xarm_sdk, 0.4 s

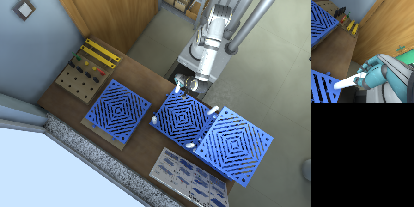R 360 13 185, 2 1 -100, -35 -94 -2, 14, tips 15 27 104, 18 51 104, 3 57 105. Base. Camera 732 107 1264, -18 -13 -98, -56 83 -1
arm.set_servo_cartesian([360.4, 13.2, 185.1, -179.0, -0.6, -20.3])
arm.set_gripper_position(143)
arm.move_thumb(14.5, 27.4, 103.5)
arm.move_index(17.6, 50.6, 103.9)
arm.move_middle(2.6, 56.7, 104.9)
base.move(0.0, 0.0, 0.0)

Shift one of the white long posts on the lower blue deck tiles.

arm.set_servo_cartesian([362.9, 15.1, 184.6, -179.9, -0.2, -20.4])
arm.set_gripper_position(0)
arm.move_thumb(14.5, 43.4, 97.5)
arm.move_index(16.6, 43.6, 101.9)
arm.move_middle(3.6, 45.7, 101.0)
base.move(0.0, -0.1, 0.0)
